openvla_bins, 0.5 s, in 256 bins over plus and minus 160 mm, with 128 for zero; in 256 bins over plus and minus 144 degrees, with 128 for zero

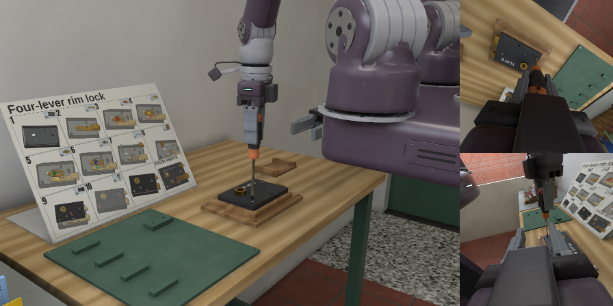R 176 -52 1032, -73 29 -62, -68 -25 69, 50. L 52 -37 964, -1 96 27, -35 25 -90, 32. Base. Camera 424, 1 -96 -29

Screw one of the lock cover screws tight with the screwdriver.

128 128 128 128 128 128 136 129 122 126 128 115 124 59 128 128 128
